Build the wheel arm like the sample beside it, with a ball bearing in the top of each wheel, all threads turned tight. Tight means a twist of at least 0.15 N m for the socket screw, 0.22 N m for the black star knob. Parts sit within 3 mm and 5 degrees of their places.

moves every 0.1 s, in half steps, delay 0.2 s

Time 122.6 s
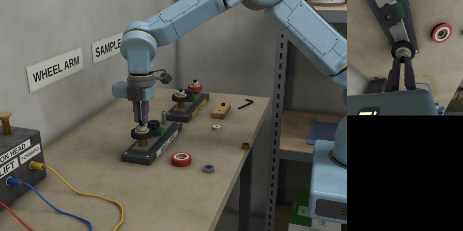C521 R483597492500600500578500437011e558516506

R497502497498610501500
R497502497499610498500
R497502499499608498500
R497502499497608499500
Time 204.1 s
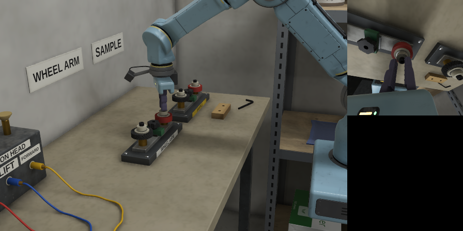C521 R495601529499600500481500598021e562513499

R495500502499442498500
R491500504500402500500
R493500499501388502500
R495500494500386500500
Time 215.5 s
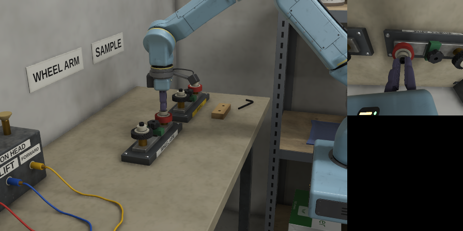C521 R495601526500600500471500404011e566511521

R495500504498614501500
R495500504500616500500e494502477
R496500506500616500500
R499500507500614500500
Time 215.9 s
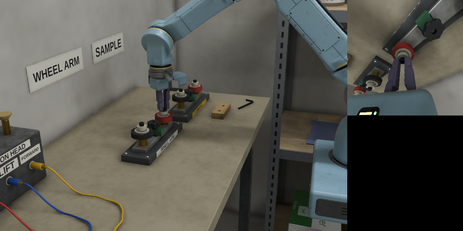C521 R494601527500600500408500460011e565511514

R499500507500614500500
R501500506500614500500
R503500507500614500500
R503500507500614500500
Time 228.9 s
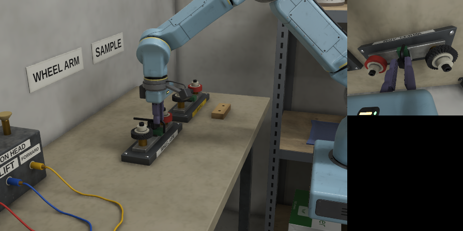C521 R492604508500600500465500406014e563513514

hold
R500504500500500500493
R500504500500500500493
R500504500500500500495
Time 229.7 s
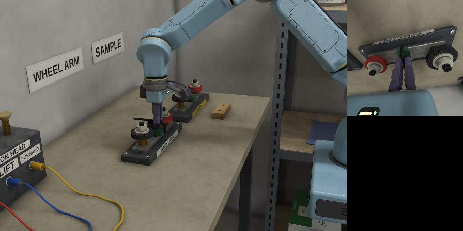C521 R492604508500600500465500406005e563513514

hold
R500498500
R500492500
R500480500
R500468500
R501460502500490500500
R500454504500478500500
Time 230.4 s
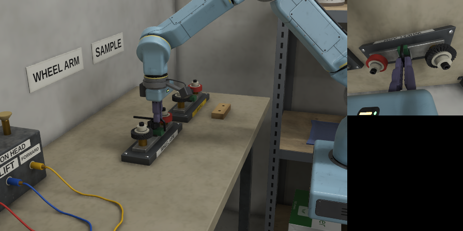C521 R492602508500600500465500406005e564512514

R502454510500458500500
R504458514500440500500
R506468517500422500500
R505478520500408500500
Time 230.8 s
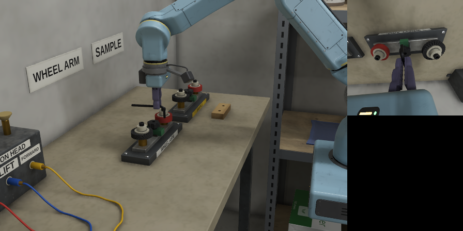C521 R492591509500600500489500401005e568509516

R506488522500400500500
R506494522502398499500
R507498521502398499500e507506539
R506500522500398500500
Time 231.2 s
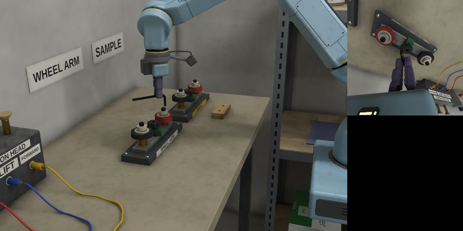C521 R493587514500600500555500417005e570509522

R506502523500398500500
R506502522500398500500
R506502522500396500500
R506504522500400500500
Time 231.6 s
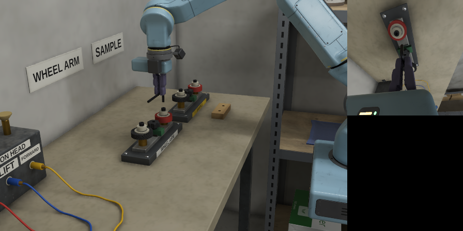C521 R494587518500600500595500469005e571510529

R507510519500410500500
R505516515500426500500
R502518510500448500500
R501516506500468500500
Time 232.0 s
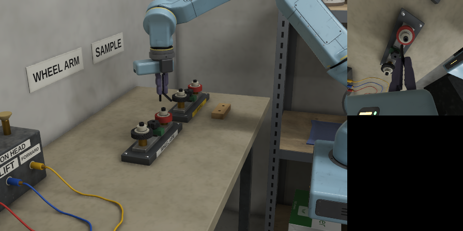C521 R496588523500600500588500548005e572512537

R502512504500484500500
R501508502
hold
hold
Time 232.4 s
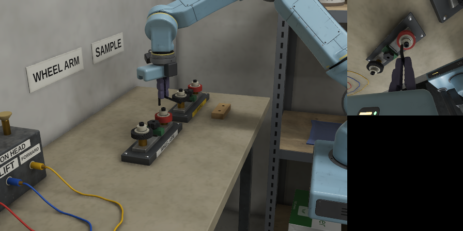C521 R496591524500600500575500566005e572514539

hold
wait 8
R512504501
R519508502
R514506502
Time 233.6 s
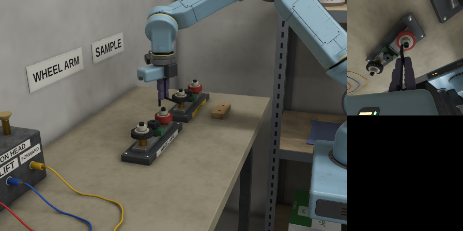C521 R496592524500600500575500566005e572513539

R504506500
hold
R499502498
R500502500
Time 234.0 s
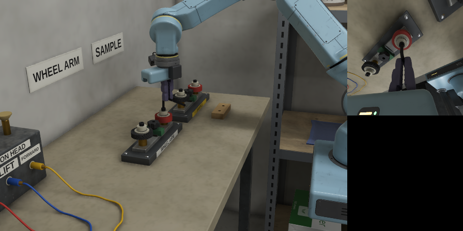C521 R499593524500600500576500566005e573513539

R499502503
R498502501
hold
R500504500
R500504500
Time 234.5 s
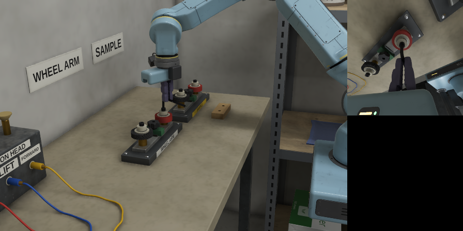C521 R499594524500600500576500566005e573513539

hold
hold
R494500496500544500500
R488502492500588500500e488498479
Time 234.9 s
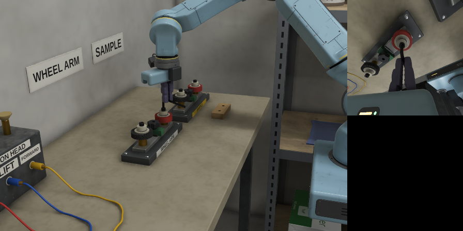C521 R499594524500600500575500566005e573513539

R485502491500606500500e487498475
R482502495500608500500e486498474
R482500499500610500500
R483500501500610500500
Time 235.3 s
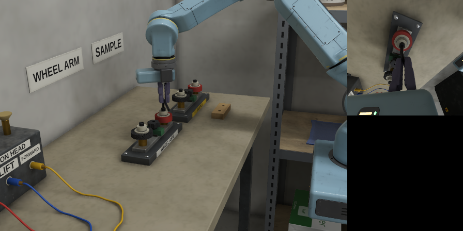C521 R496594523500600500600500508005e571513536

R485500505501608502500
R486500508501608502500
R488500512500610500500
R489500514500612500500
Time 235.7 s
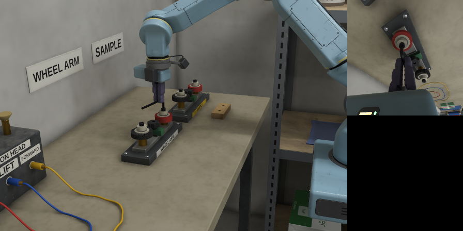C521 R492594524500600500566500425005e568512528

R494500516500608500500
R497500517500608500500
R501500517500608500500
R506500517502608499500
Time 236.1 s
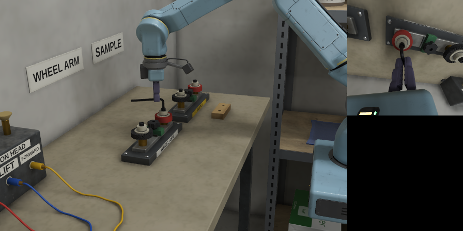C521 R490594527499600499498499400005e566512524

R509500516499608498500e500496485
R511500515499612498500
R514500511499610498500
R515500509500608500500
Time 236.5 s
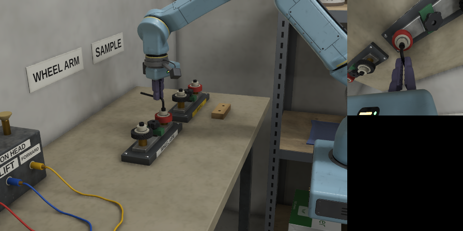C521 R492594531499600500418499443005e566511519

R518500505500610500500
R519502502499610498500
R519502498497610499500
R519502493498610501500
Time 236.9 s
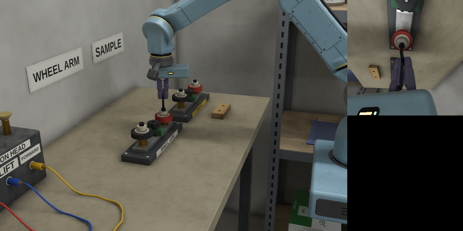C521 R495594532499600501402499521005e567509512

R517502490497612499500
R517502488497610499500
R515502484497600499500
R514502483497588499500
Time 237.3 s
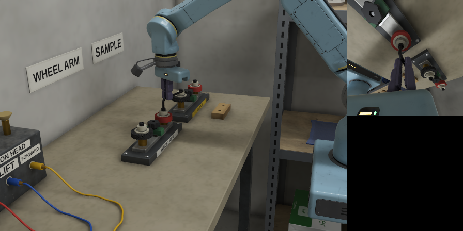C521 R498594531499600501448499586008e568508505

R510502482497560499500e501500484
R509502485498534496500
R507502486497522497500
R506502484497520497500
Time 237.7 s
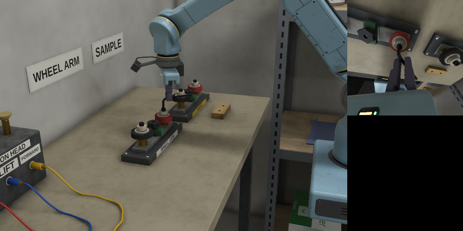C521 R499594530499600502490498600009e568508501

R506502484497518499500
R504502485497518499500
R504502485497514497500
hold
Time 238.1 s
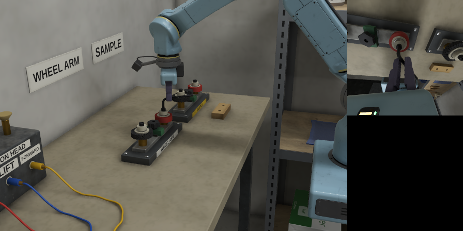C521 R499594530499600502501498600010e568508500

hold
R503502492497464499500
R501502497497428497500
R500502500497446497500
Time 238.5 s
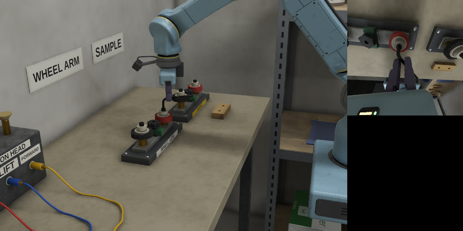C521 R499594530499600502492498600008e568508500

hold
R500500500500498500500
hold
hold
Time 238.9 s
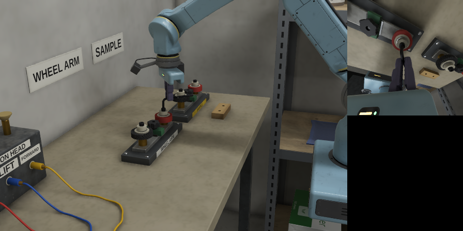C521 R499595529500600500469500595005e568507503

R500492500
R500480500
R500466500
R500460500500498500500
R499470498500490500500
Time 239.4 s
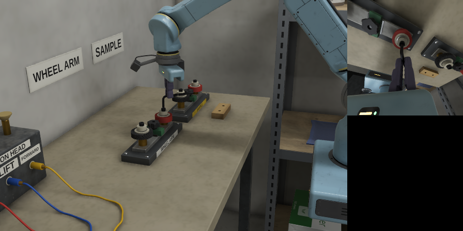C521 R499590530500600500469500595005e570506503

R498486495500478500500
R494496487500456500500
R493498481500434500500
R492498477502414499500
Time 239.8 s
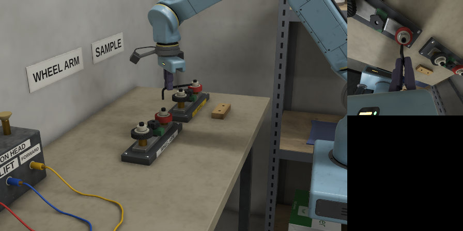C521 R499586528500600500452500587005e571505504

R490500474502400499500
R489502472500392500500
R489500472500388500500
R489500470500388500500
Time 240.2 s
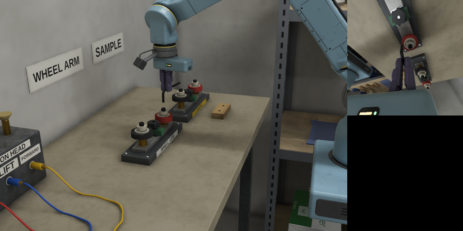C521 R497586523500600500406500533005e571505506

R487500471502392499500
R488500473502390499500
R489500472500390500500
R489500472500390500500e493506523
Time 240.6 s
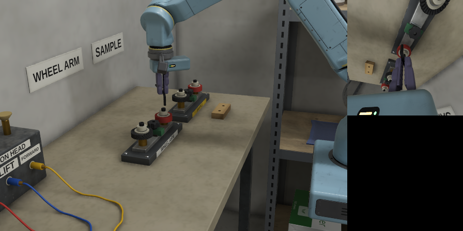C521 R494586516500600500412500452005e570506510

R489500470502392499500
R489500472502392499500
R490500469500390500500
R489500472500392500500
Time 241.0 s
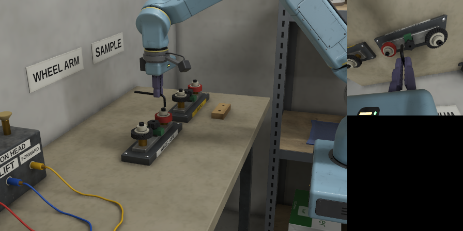C521 R492586510500600500478500403005e569508514

R489500470500390500500
R489500472500390500500
R489500472500392500500
R489500472500392500500
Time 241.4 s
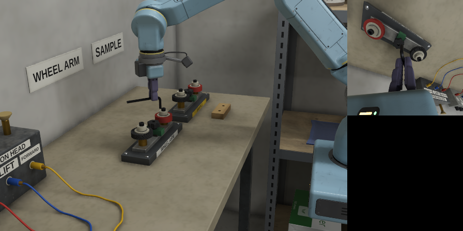C521 R489586503500600500558500418005e566510516

R489500472500390500500
R489500472500390500500
R489500470500390500500
R489500472501392502500e483520512
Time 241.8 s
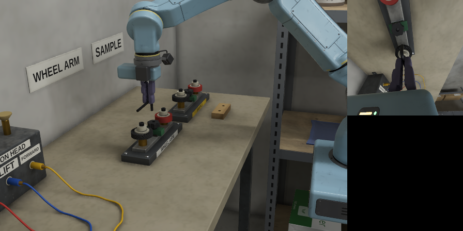C521 R487586498500600500598500478005e563513518

R490500474501396502500
R491500476500406500500
R492500477500422500500
R494502487500446500500
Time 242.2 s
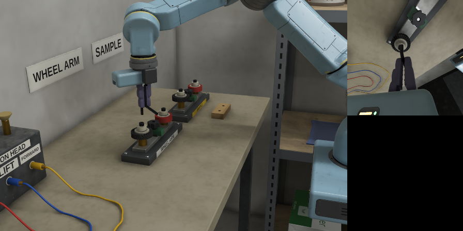C521 R485586492500600500584500555005e560517520

R497506493500468500500
R498510496499484498500
R501514497
R500510500
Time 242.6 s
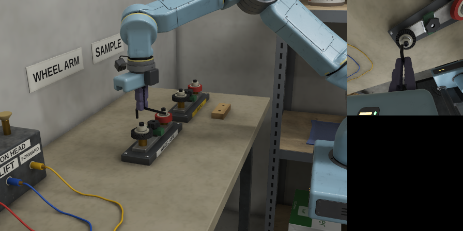C521 R484587489500600500558500581005e557520520

hold
hold
hold
hold
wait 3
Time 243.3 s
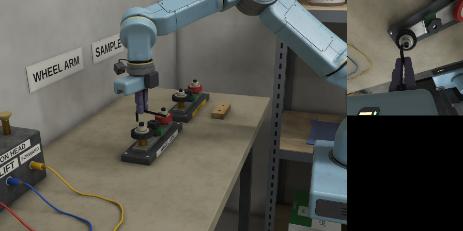C521 R484589489500600500558500581005e557520520

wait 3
R511504504
R519508507
R515506504501500502500
R504504500
R500504500
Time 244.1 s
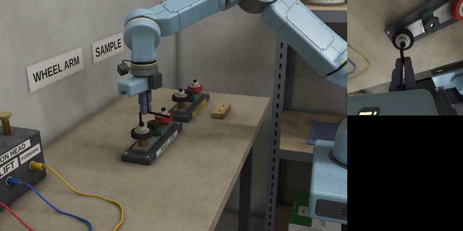C521 R486590490500600500558500581005e558519521

R500504500
R500504500
R500502500
hold
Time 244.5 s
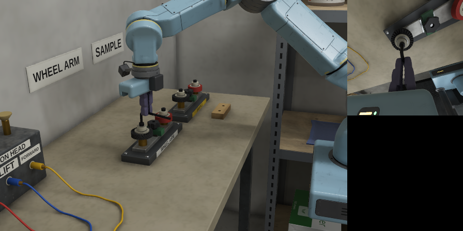C521 R486591490500600500558500581005e559519521

R499500498
R500502500
R500504500
hold
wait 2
